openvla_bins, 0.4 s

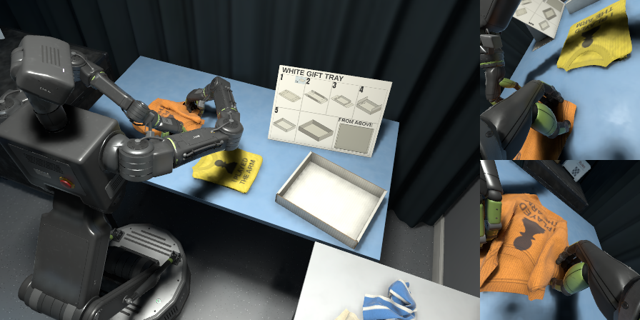R -195 -210 1548, -11 58 81, -85 -48 23, 30, tips 15 24 125, 21 69 125, 4 69 125, -13 70 122, -27 72 109. L -262 -67 1433, -1 62 78, -94 25 -22, 40, tips 15 -19 124, 21 -74 126, 4 -74 125, -12 -75 122, -27 -76 110. Base. Camera 1892, 1 -63 -78

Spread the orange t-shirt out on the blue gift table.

125 126 129 128 128 128 37 128 134 128 128 123 128 128 122 128 128 123 128 128 123 128 125 129 127 128 128 128 69 128 125 128 128 133 128 128 133 128 128 133 128 128 131 128 128 128 128
